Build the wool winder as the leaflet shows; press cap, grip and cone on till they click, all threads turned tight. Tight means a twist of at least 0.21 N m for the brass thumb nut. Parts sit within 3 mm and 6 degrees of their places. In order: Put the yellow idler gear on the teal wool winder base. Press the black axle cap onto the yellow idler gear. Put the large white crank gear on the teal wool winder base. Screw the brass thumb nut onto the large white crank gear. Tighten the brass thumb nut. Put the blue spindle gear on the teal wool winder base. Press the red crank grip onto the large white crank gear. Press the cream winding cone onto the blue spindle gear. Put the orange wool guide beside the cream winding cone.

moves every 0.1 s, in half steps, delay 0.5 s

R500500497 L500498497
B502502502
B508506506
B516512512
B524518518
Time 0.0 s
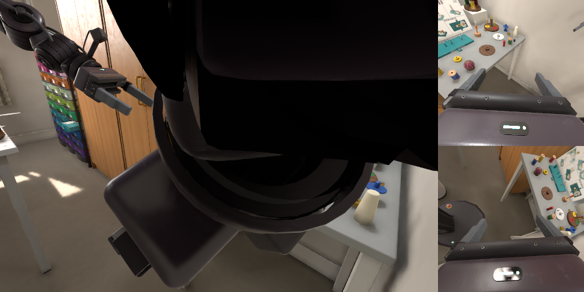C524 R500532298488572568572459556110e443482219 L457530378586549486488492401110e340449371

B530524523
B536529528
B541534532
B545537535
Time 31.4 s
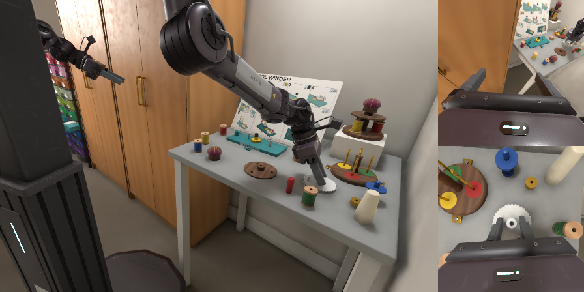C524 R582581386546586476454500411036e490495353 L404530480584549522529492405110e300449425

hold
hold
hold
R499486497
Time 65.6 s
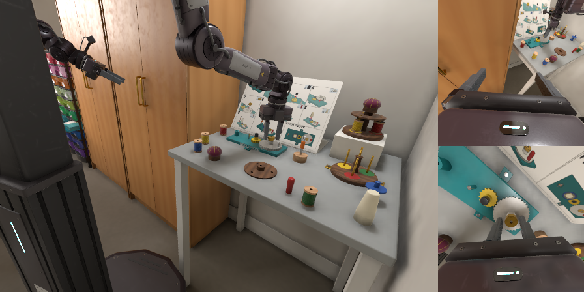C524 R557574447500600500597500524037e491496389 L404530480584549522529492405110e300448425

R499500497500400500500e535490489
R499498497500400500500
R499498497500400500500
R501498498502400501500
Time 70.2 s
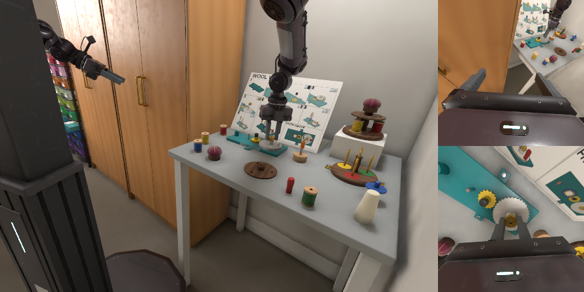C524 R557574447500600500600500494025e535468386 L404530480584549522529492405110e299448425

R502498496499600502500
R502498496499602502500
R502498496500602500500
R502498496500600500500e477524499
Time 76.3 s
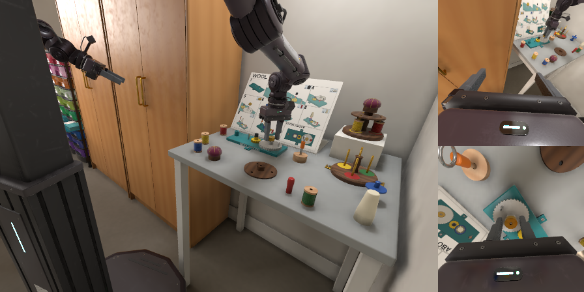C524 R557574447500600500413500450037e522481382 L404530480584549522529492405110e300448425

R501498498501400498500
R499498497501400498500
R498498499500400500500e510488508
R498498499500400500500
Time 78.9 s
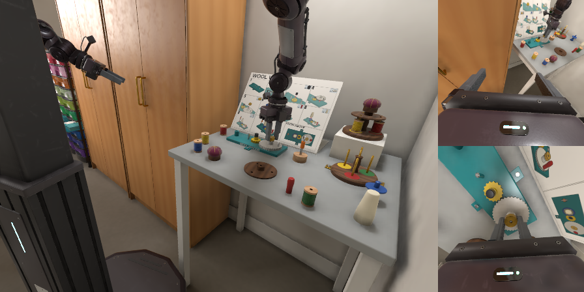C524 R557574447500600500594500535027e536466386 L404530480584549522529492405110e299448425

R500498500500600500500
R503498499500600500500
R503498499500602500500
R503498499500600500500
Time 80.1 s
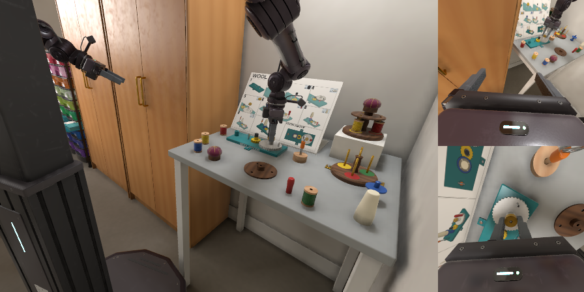C524 R556574448499600500477500403027e528476383 L404530480584549522529492405110e299448425

R501498492498600499500
R501498492497600501500
R499498491499600502500e461524505
R499498491499600502500
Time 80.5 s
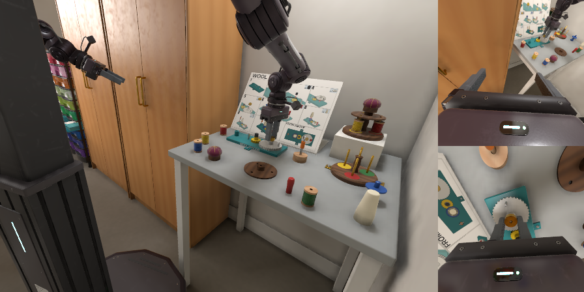C524 R556574448500600501411500455027e521482382 L404530480584549522529492405110e299448425

R498498490497600501500
R498498490497600501500
R498498490499600502500
R497498492499600502500
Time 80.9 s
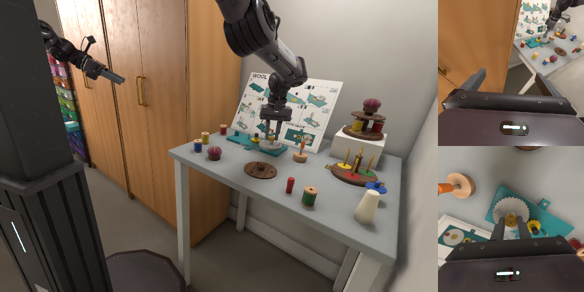C524 R557575448500600501402500521027e517486382 L404530480584549522529492405110e299448425

R497498492499600502500
R496498494499600502500
R496498494499600502500
R498498495499602502500
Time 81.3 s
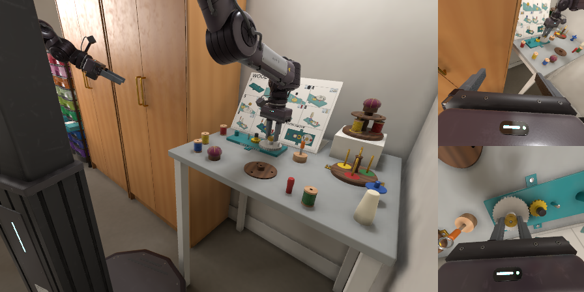C524 R557575448501600501445500583027e507491382 L404530480584549522529492405110e299448425

R500498494500602500500
R500498494500602500500
R500498494500594500500
R498498495500558500500
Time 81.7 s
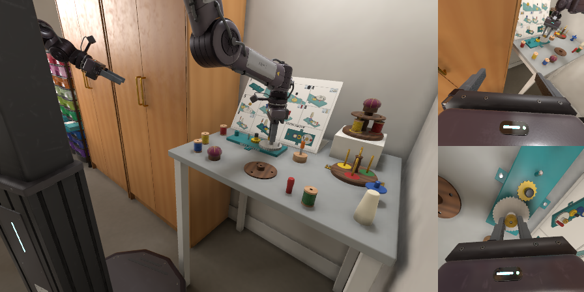C524 R557574447500600500528500596026e497495385 L404530480584549522529492405110e299448425

R497498497500522500500
hold
hold
R498498499498522499500
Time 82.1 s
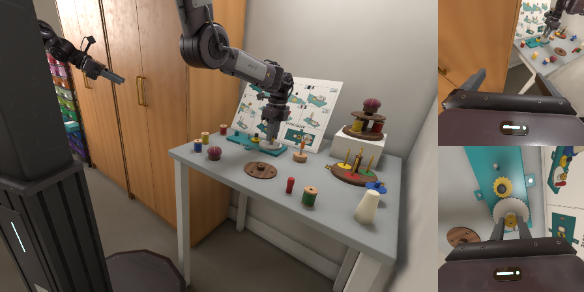C524 R557574447500600500586500551027e492496388 L404530480584549522529492405110e299448425

R498498499498540499500
R497498501500528500500
hold
hold
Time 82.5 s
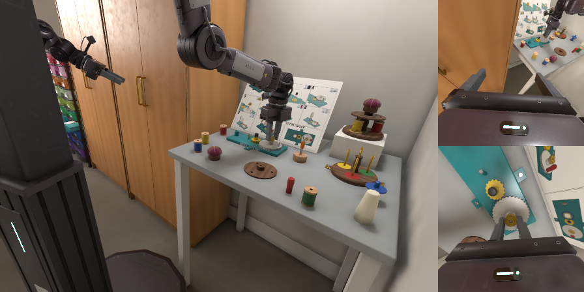C524 R557574447500600501591500542026e491496389 L404530480584549522529492405110e299448425

R498498499500500500512
hold
hold
hold
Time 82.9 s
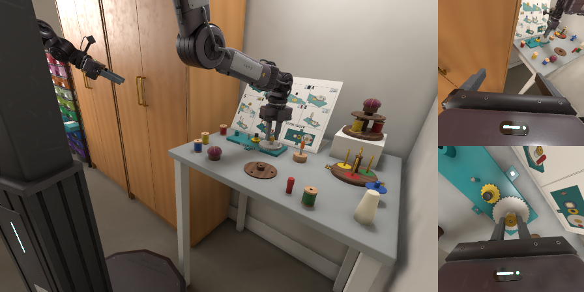C524 R557574447500600500597500524025e490495390 L404530480584549522529492405110e300448425

hold
hold
hold
hold
hold
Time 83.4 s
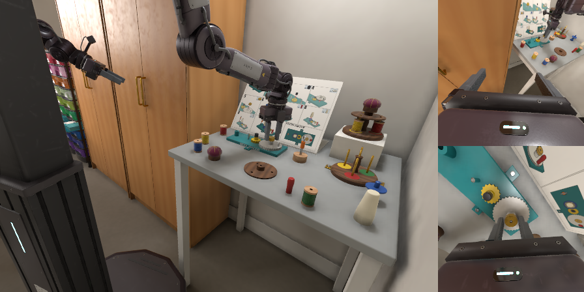C524 R556574447500600500597500524037e490495390 L404530480584549522529492405110e299448425

hold
R503500497
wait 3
R499484497
R499474497500496500500
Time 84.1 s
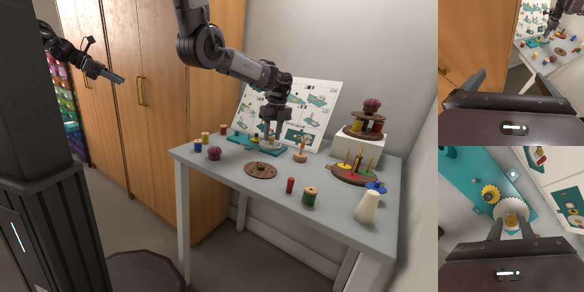C524 R557574447500600500597500524037e490495390 L404530480584549522529492405110e299448425

R499482497500478500500
R501494498500454500500
R501498498502428501500e517500485
R501500498502410501500
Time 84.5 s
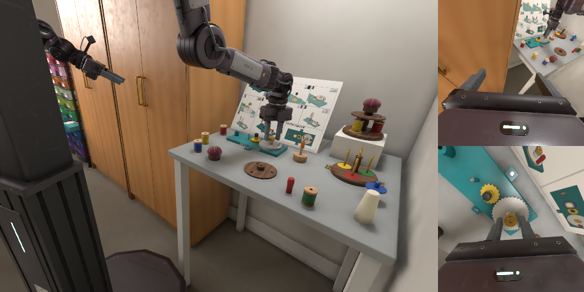C524 R557574447500600500597500524037e491495390 L404530480584549522529492405110e300448425

R502500496500404500500
R499500497500404500500
R499498497500404500500
R499500497500404500500
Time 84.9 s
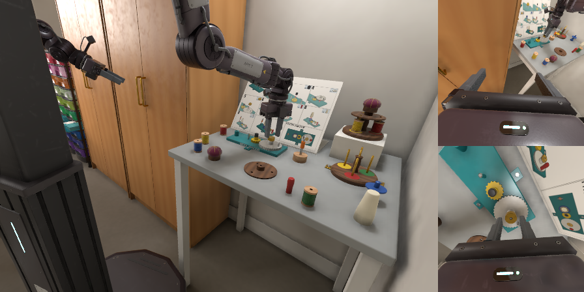C524 R557571447500600500588500548037e492496387 L404530480584549522529492405110e300448425

R501500498500404500500
R501498498500404500500
R501498498501404503500
R499498497499404502500e544482499
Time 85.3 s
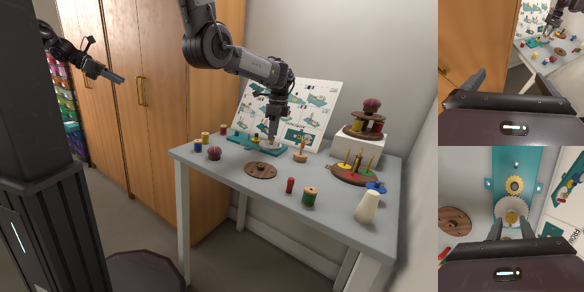C524 R557571447500600500533500594037e496495384 L404530480584549522529492405110e299448425

R500498500500404500500
R500498500502404501500
R499498497502404501500
R499498497500408500500
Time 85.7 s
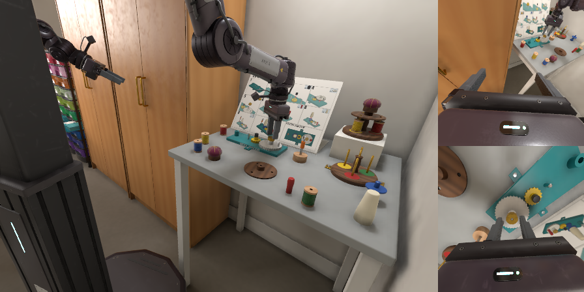C524 R557571447501600500468500595037e501494383 L404530480584549522529492405110e299448425

R499498497500428500500
R501498498500450500493
R502492496498470499500
R508482497494484500500
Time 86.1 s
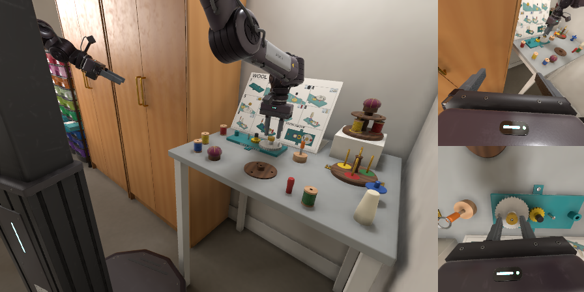C524 R557571447500600500412500547037e510490382 L404530480584549522529492405110e299448425

R526472495490484498500
R547464491486478497500
R571464486484474496500
R589468485484472496500
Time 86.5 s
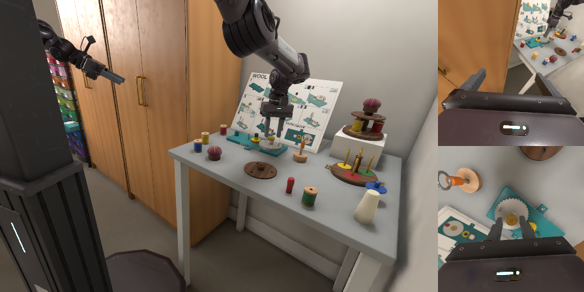C524 R557571447500600500400500492037e517486381 L404530480584549522529492405110e299448425

R597472475484472496500
R595474464483472493500
R585474446482472491500
R576476432483472489500
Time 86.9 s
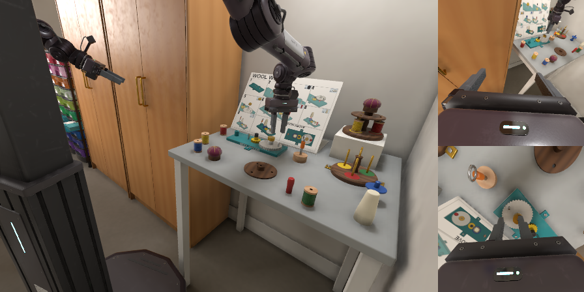C524 R563566446502600493403501477030e521482385 L404530480584549522529492405110e299448425

R562480418484474487500
R551482408484478487500
R540486404486478488500
R532488401486478488500
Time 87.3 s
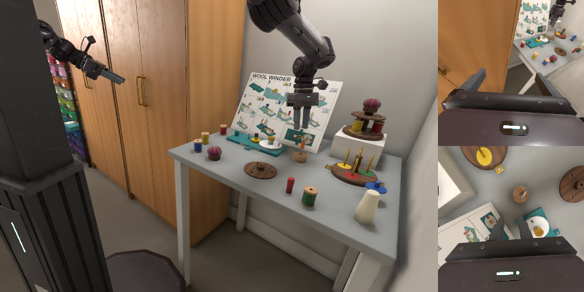C524 R584560441508598481410499457030e530470394 L404530480584549522529492405110e299448425

R525492398486478488500
R517494397486478486500
R508496397488476486500
R501500399490474487500
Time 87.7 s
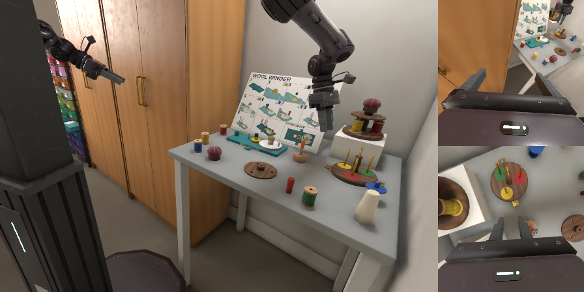C524 R599555423521593472420500440030e535467385 L404530480584549522529492405110e299448425

R500508400490474487500
R500518405491474485500
R503530424493476486500
R508536445494480489500
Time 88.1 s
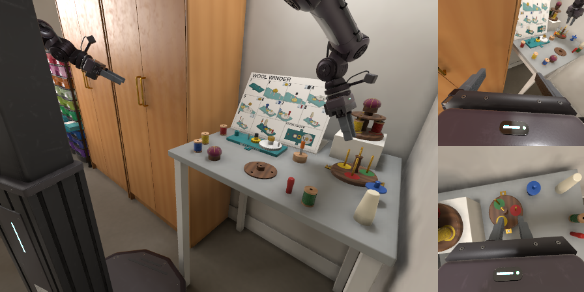C524 R605554401536587467432500427030e538464365 L404530480584549522529492405110e299448425

R510530470495486491500
R508522486498492495500
hold
R499500497
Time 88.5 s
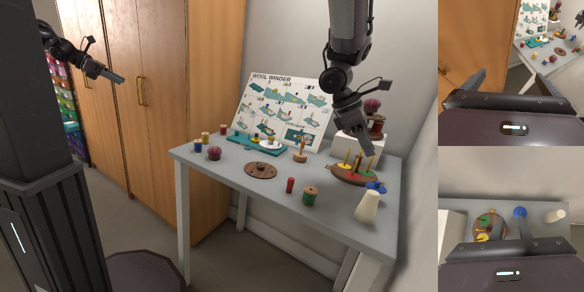C524 R606557377553579470450500413030e541449347 L404530479584549522529492405110e300449425

hold
hold
hold
hold
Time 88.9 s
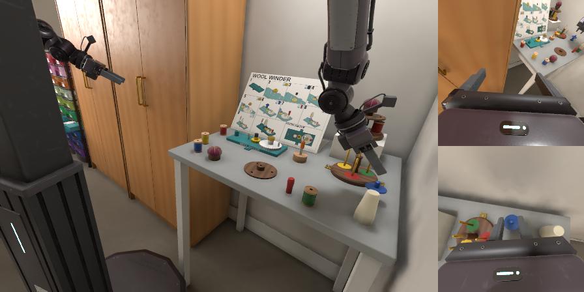C524 R608563371560576473459500409030e540451346 L404530480584549522529492405110e300449425

R496498500
hold
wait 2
R500512500
R502526501
